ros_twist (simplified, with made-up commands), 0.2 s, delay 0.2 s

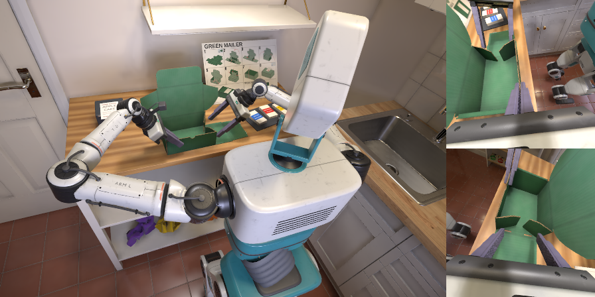R 521 40 50, 10 64 -76, 98 8 20, 89. L 440 217 58, 5 -62 -79, -100 -7 -1, 3. Base. Camera -276 339 767, 65 -29 -71, -32 -94 9

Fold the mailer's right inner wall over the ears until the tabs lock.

right_twist: {linear: {x: 0.020, y: -0.271, z: -0.007}, angular: {x: -0.12, y: 0.27, z: 0.00}}
right_gripper: {position: 0.089}
left_twist: {linear: {x: 0.000, y: 0.000, z: 0.000}, angular: {x: 0.00, y: 0.00, z: 0.00}}
left_gripper: {position: 0.000}
cmd_vel: {linear: {x: 0.000, y: 0.000}, angular: {z: 0.00}}
